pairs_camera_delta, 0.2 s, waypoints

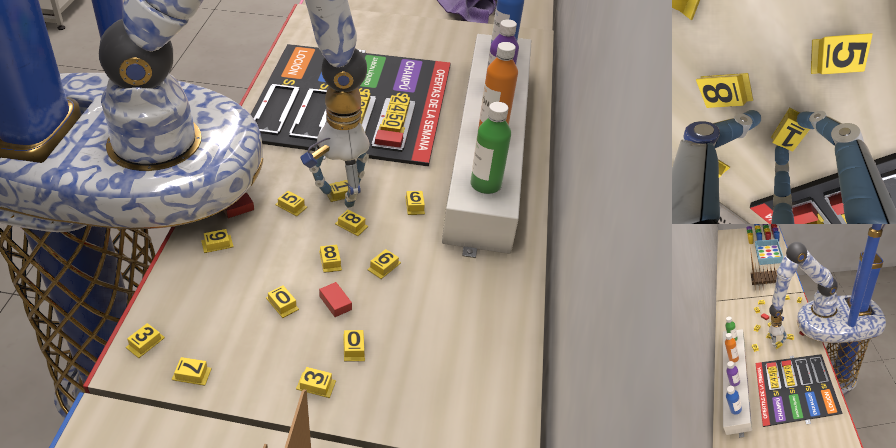R 12 -68 1423, -1 73 68, -32 -65 69, 47, tips 0 -38 147, 25 11 149, -26 12 149. Base. Camera 945, 0 -73 -68

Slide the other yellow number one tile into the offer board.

position x=+0 y=-7 z=-4 grip=-15 thumb thumb_x=+0 thumb_y=+1 thumb_z=+0 index index_x=-10 index_y=-1 index_z=-3 middle middle_x=+11 middle_y=-1 middle_z=-2
